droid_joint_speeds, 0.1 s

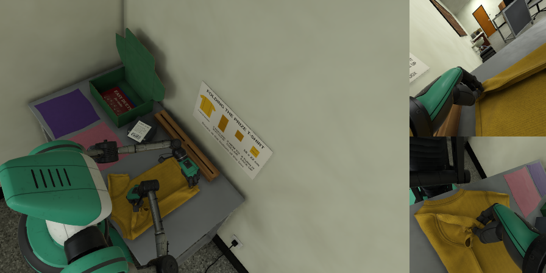R joints 50 13 -76 100 62 -87 -50, 295 75 49, 21 -26 -94, -60 73 -33, 0, tips 16 45 122, 20 58 125, 4 54 124, -13 53 122, -27 55 109. L joints 43 17 -29 50 92 -68 -85, 572 80 33, 8 -39 -92, -20 89 -40, 0, tips 13 -49 121, 23 -52 125, 3 -55 125, -13 -48 122, -28 -50 110. Torso joints 312. Base. Camera 42 -427 1534, 40 40 -82, 86 -47 19

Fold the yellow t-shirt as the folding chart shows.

[0.01, -0.21, -0.13, -0.28, -0.02, 0.03, -0.25, 1.00, 0.000, 0.000, 0.000, 0.000, 0.000, 0.000, 0.000, 0.000, 0.000, 0.000, 0.000, 0.000, 0.000, 0.000, 0.000, 0.03, -0.06, 0.12, -0.31, 0.17, -0.15, -0.38, 1.00, 0.000, 0.000, 0.000, 0.000, 0.000, 0.000, 0.000, 0.000, 0.000, 0.000, 0.000, 0.000, 0.000, 0.000, 0.000, 0.000, 0.000, 0.000, 0.00]
